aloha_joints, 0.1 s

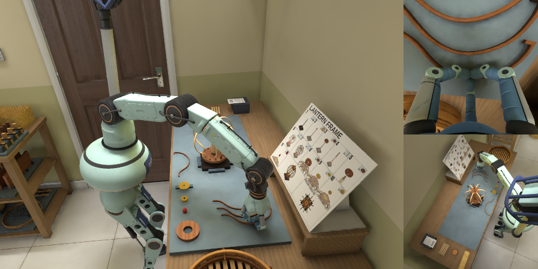R joints 37 68 50 4 57 -19, 528 -416 26, 0 0 -100, 94 -34 1, 3, tips 0 -8 132, 7 3 132, -11 6 132. Torso joints 307. Base. Camera 310 -1094 851, 4 85 -52, 100 -7 -5
[0.649, 1.194, 0.865, 0.067, 1.001, -0.334, 0.02, 0.000, -0.008, 0.132, 0.007, 0.003, 0.132, -0.011, 0.006, 0.132, 0.307, 0.000, 0.000, 0.000]

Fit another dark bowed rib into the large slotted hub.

[0.658, 1.131, 0.915, 0.077, 1.018, -0.321, 0.00, 0.000, -0.002, 0.128, -0.002, -0.001, 0.126, -0.002, 0.001, 0.126, 0.307, 0.000, 0.000, 0.000]
